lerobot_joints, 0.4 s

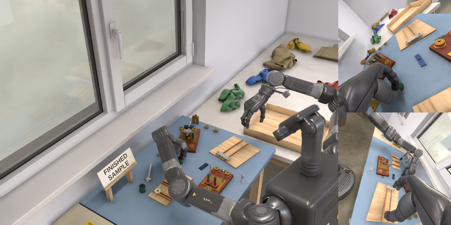R joints 125 66 -100 99 128 -75 -41, 448 -266 190, 0 0 -100, 26 96 0, 69, tips 15 5 125, 24 88 125, 6 89 125, -10 40 66, -22 39 59. L joints 83 9 -55 45 84 -77 -50, 643 22 27, 0 0 -100, -21 98 0, 21, tips 15 -28 124, 24 -64 125, 6 -63 125, -10 -40 62, -21 -40 56. Torso joints 217. Base. Camera -361 931 1167, 64 -54 -54, -67 -75 -4
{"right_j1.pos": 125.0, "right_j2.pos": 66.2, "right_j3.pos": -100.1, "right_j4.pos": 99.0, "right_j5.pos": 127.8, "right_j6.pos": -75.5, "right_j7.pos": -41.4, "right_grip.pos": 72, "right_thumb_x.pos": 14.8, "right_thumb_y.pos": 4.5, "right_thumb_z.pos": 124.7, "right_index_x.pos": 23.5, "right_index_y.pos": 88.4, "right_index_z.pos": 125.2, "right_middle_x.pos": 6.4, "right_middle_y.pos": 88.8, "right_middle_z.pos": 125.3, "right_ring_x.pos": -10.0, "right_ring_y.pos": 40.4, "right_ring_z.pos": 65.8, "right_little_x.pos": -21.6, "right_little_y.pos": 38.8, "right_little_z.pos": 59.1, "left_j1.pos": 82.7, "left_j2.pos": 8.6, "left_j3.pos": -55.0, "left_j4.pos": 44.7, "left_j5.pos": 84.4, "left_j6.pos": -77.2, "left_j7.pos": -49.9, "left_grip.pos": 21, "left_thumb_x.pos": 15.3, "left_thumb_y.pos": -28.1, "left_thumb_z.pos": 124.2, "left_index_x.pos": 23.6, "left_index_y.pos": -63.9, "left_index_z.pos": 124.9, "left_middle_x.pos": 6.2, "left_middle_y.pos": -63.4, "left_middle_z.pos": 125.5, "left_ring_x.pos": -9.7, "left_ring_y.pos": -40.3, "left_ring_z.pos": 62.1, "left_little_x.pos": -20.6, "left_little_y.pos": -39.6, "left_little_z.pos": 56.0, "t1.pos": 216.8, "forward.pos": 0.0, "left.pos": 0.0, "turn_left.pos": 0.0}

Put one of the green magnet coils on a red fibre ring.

{"right_j1.pos": 125.0, "right_j2.pos": 66.2, "right_j3.pos": -100.1, "right_j4.pos": 99.0, "right_j5.pos": 127.8, "right_j6.pos": -75.5, "right_j7.pos": -41.4, "right_grip.pos": 72, "right_thumb_x.pos": 14.8, "right_thumb_y.pos": 4.6, "right_thumb_z.pos": 124.7, "right_index_x.pos": 23.5, "right_index_y.pos": 88.5, "right_index_z.pos": 125.2, "right_middle_x.pos": 6.3, "right_middle_y.pos": 88.3, "right_middle_z.pos": 125.3, "right_ring_x.pos": -10.0, "right_ring_y.pos": 40.4, "right_ring_z.pos": 65.9, "right_little_x.pos": -21.1, "right_little_y.pos": 38.9, "right_little_z.pos": 58.6, "left_j1.pos": 82.9, "left_j2.pos": 8.8, "left_j3.pos": -54.9, "left_j4.pos": 45.1, "left_j5.pos": 84.4, "left_j6.pos": -77.6, "left_j7.pos": -49.6, "left_grip.pos": 6, "left_thumb_x.pos": 15.7, "left_thumb_y.pos": -39.9, "left_thumb_z.pos": 121.3, "left_index_x.pos": 22.7, "left_index_y.pos": -58.6, "left_index_z.pos": 123.3, "left_middle_x.pos": 5.9, "left_middle_y.pos": -57.4, "left_middle_z.pos": 123.5, "left_ring_x.pos": -9.7, "left_ring_y.pos": -40.2, "left_ring_z.pos": 57.8, "left_little_x.pos": -20.7, "left_little_y.pos": -39.7, "left_little_z.pos": 53.0, "t1.pos": 216.8, "forward.pos": 0.0, "left.pos": 0.0, "turn_left.pos": 0.0}
